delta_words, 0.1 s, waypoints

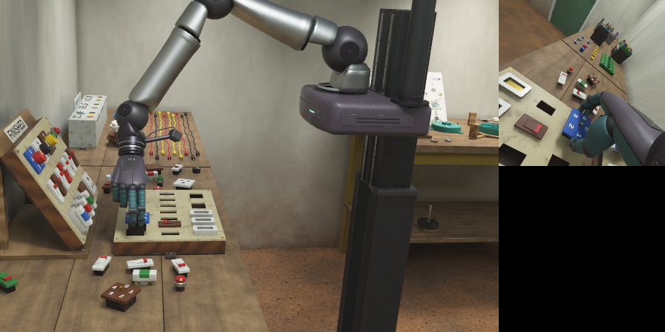R -226 478 1166, 0 100 0, 17 0 -99, 49, tips 15 15 124, 24 78 125, 7 78 125, -10 43 56, -22 41 51. Base. Camera 559, 2 28 96, 100 -6 0

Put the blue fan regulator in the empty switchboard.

R left 4 down 2 away 2 tipaway 0 close 15t501520496i499490498m500490497r500499500l501499501 B500500500
